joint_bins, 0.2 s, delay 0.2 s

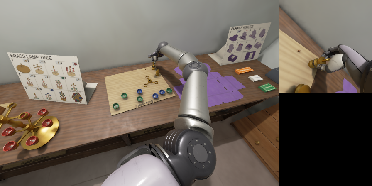R joints 106 56 55 50 -80 -44 18, 619 -484 80, 0 0 -100, 92 -39 0, 22, tips 13 21 105, 20 55 105, 5 55 105, -8 34 53. Torso joints 694. Base. Head -31 54. Camera 114 -40 557, 51 -30 -81, -51 -86 0

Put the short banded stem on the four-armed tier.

135 129 127 131 127 122 128 21 128 130 127 128 126 127 128 126 127 128 128 127 128 128 128 128 128 128
